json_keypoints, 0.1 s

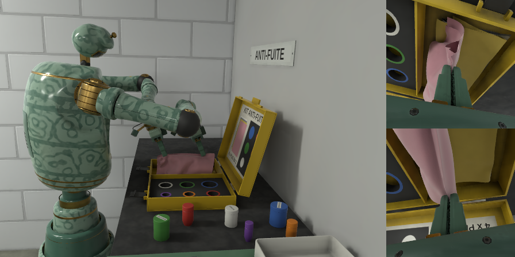R 520 -176 935, 33 -19 -92, 34 94 -8, 2. L 362 -118 936, 33 -18 -93, 34 94 -6, 3. Base. Camera -87 -1258 1328, 45 87 -22, 89 -45 2
{"right": {"points": [479.9, -152.5, 1046.1, 516.0, -186.0, 936.1, 523.3, -165.4, 934.4]}, "left": {"points": [322.7, -96.2, 1047.4, 365.5, -107.3, 935.3, 357.8, -128.5, 936.8]}, "base": [0.0, 0.0, 0.000]}

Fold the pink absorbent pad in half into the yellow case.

{"right": {"points": [485.3, -136.1, 1033.0, 520.9, -172.0, 923.7, 527.6, -153.3, 921.6]}, "left": {"points": [328.8, -80.5, 1034.9, 370.5, -93.6, 922.4, 362.3, -116.3, 924.7]}, "base": [-0.1, -0.1, 0.000]}
